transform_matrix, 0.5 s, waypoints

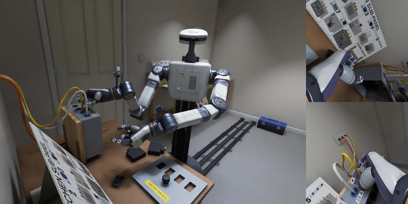R 674 -441 256, 87 -32 -38, -29 -95 14, 7, tips 19 31 106, 18 63 108, 6 43 70, -10 41 60, -22 40 54. L 708 -251 161, -4 -100 -4, -92 2 39, 26, tips 15 -19 125, 15 -75 125, 6 -43 74, -10 -40 66, -22 -39 59. Base. Camera 1222 20 497, -92 -22 -32, -25 97 4
right matrix: 0.401 -0.287 0.870 0.674 0.016 -0.947 -0.320 -0.441 0.916 0.143 -0.375 0.256; gripper: 0.007; thumb: 0.019 0.031 0.106; index: 0.018 0.063 0.108; middle: 0.006 0.043 0.070; ring: -0.010 0.041 0.060; little: -0.022 0.040 0.054
left matrix: 0.388 -0.921 -0.037 0.708 -0.054 0.017 -0.998 -0.251 0.920 0.389 -0.043 0.161; gripper: 0.026; thumb: 0.015 -0.019 0.125; index: 0.015 -0.075 0.125; middle: 0.006 -0.043 0.074; ring: -0.010 -0.040 0.066; little: -0.022 -0.039 0.059
base: 0.000 0.000 0.000

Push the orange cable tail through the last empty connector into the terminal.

right matrix: 0.401 -0.287 0.870 0.665 0.016 -0.947 -0.320 -0.438 0.916 0.143 -0.376 0.263; gripper: 0.005; thumb: 0.018 0.033 0.106; index: 0.018 0.061 0.108; middle: 0.006 0.043 0.074; ring: -0.010 0.040 0.065; little: -0.021 0.039 0.059
left thumb: 0.015 -0.018 0.125; middle: 0.006 -0.044 0.074
